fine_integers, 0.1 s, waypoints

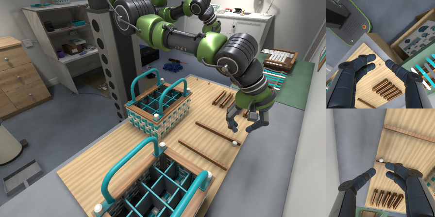R 726 -203 911, 0 6 -100, -94 -33 -2, 21, tips 0 -20 146, 12 19 147, -12 19 147. L 397 200 958, 0 0 -100, 75 66 0, 21, tips 0 19 146, 12 -19 146, -12 -18 146. Base. Camera 758 -616 1273, -50 59 -64, 77 63 -3
72605,-20349,91142,-25198,17867,554,2133,0,-1953,14580,1151,1886,14668,-1152,1895,14697,39702,20040,95814,12984,28587,-46,2078,0,1930,14554,1152,-1869,14624,-1152,-1849,14622,0,0,0

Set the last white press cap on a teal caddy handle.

72571,-20318,87913,-25201,17871,565,1984,0,-1959,14576,1152,1854,14658,-1152,2034,14722,39667,20083,92557,13112,28582,-9,1997,0,1956,14562,1152,-1857,14629,-1151,-1842,14607,52,11,2
